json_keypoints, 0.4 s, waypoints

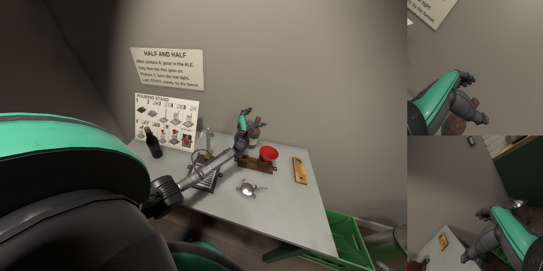R 421 -333 127, 66 67 -33, 71 -71 -1, 96, tips 15 -11 124, 21 104 125, 4 104 126, -12 105 122, -28 103 103. L 681 188 232, 93 -37 -6, -38 -89 -25, 90, tips 15 5 124, 21 -99 125, 4 -100 125, -12 -100 122, -28 -100 105. Base. Head 37 41. Camera 90 51 634, 57 46 -69, 61 -79 -3
{"right": {"points": [341.2, -413.7, 166.9, 379.8, -292.3, 127.4, 462.0, -374.2, 126.7], "thumb": [15.1, -10.6, 123.5], "index": [20.8, 103.7, 124.6], "middle": [4.1, 103.9, 125.8], "ring": [-12.5, 105.1, 121.8], "little": [-28.2, 102.8, 103.2]}, "left": {"points": [570.4, 233.3, 239.2, 660.7, 139.5, 217.8, 702.2, 237.5, 245.2], "thumb": [15.4, 5.5, 124.4], "index": [21.0, -99.4, 125.3], "middle": [4.1, -99.6, 125.2], "ring": [-12.4, -100.2, 121.6], "little": [-28.2, -99.5, 104.9]}, "base": [0.0, 0.0, 0.000], "head": [0.652, 0.714]}

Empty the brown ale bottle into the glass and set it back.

{"right": {"points": [341.0, -413.6, 166.8, 379.6, -292.3, 127.5, 461.9, -374.1, 126.9], "thumb": [15.3, -10.9, 123.3], "index": [20.7, 103.7, 124.6], "middle": [4.1, 104.1, 125.8], "ring": [-12.4, 104.7, 121.8], "little": [-28.0, 103.2, 103.2]}, "left": {"points": [541.4, 247.0, 135.9, 630.2, 153.9, 106.5, 669.3, 256.4, 104.6], "thumb": [15.3, 5.7, 124.3], "index": [21.0, -99.0, 125.3], "middle": [4.1, -99.5, 125.2], "ring": [-12.4, -100.3, 121.6], "little": [-28.1, -99.4, 104.9]}, "base": [0.0, -0.1, 0.000]}
